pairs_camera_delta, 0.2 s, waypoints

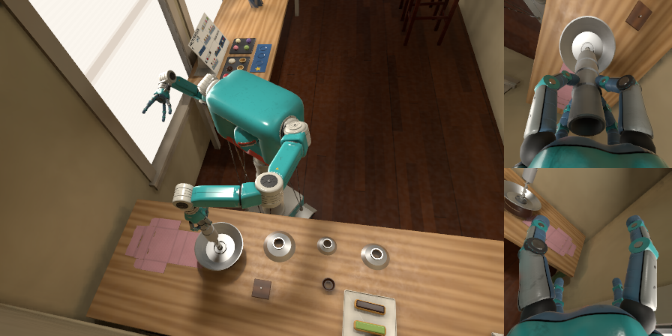R -477 -281 1504, -15 91 -38, -97 -6 24, 126, tips 0 -73 123, 72 0 123, 0 72 123, -72 0 123. L -199 214 1189, 15 55 82, 88 31 -37, 35, tips 0 23 122, 25 0 122, 0 -25 122, -23 0 122. Base. Camera 1456, -15 -55 -82

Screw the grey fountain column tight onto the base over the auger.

R: position x=+0 y=+0 z=+0 | L: position x=+5 y=+19 z=+28 rotation rx=+0.0 ry=-0.1 rz=+0.0 grip=-15 thumb thumb_x=+1 thumb_y=-21 thumb_z=-11 index index_x=-41 index_y=-7 index_z=-32 middle middle_x=+7 middle_y=+42 middle_z=-33 ring ring_x=+32 ring_y=-9 ring_z=-20
